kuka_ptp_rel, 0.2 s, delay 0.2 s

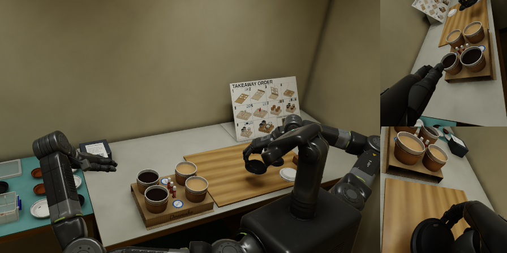R joints 116 76 -99 119 99 -59 -1, 436 -266 116, 0 0 -100, 73 69 0, 63, tips 15 8 124, 23 87 125, 7 86 125, -10 40 62, -22 40 56. L joints 98 63 -58 71 110 -98 -48, 501 398 220, 0 0 -100, -43 90 0, 30, tips 56 -104 75, 26 -143 96, 4 -153 102, -18 -145 97, -40 -123 85. Torso joints 222. Base. Camera -311 611 933, 70 -49 -51, -54 -84 7

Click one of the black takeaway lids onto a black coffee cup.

R: PTP_REL {A1 0.34, A2 -8.14, A3 0.21, A4 -2.12, A5 -2.33, A6 0.71, A7 7.24}
R: GRIP(48.7)
L: GRIP(29.2)
